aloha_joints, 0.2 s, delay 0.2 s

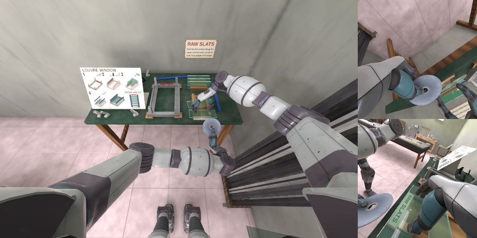R joints 66 34 -68 64 105 -79 -73, 683 -172 50, -21 0 -98, -11 99 2, 88, tips 21 2 153, 34 111 155, 10 111 153. L joints 46 0 -100 82 -29 -86 -80, 527 -240 -3, 97 -6 22, -22 -1 98, 0, tips 27 -45 154, 33 -65 154, 8 -61 152. Torso joints 558. Base. Head 0 54. Camera 112 1 728, 58 0 -81, 0 -100 0
[0.798, 0.001, -1.746, 1.440, -0.510, -1.498, -1.397, 0.00, 0.027, -0.045, 0.154, 0.033, -0.065, 0.154, 0.008, -0.061, 0.152, 1.146, 0.596, -1.187, 1.122, 1.837, -1.372, -1.282, 0.74, 0.021, 0.002, 0.153, 0.034, 0.111, 0.155, 0.010, 0.111, 0.153, 0.558, 0.000, 0.000, 0.000, 0.002, 0.951]

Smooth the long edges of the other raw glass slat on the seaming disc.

[0.779, 0.049, -1.731, 1.585, -0.398, -1.537, -1.490, 0.00, 0.022, -0.075, 0.141, 0.031, -0.052, 0.148, 0.007, -0.054, 0.148, 1.131, 0.584, -1.181, 1.080, 1.855, -1.376, -1.316, 0.72, 0.022, 0.005, 0.154, 0.034, 0.110, 0.155, 0.009, 0.111, 0.154, 0.556, 0.000, 0.000, 0.000, 0.002, 0.951]
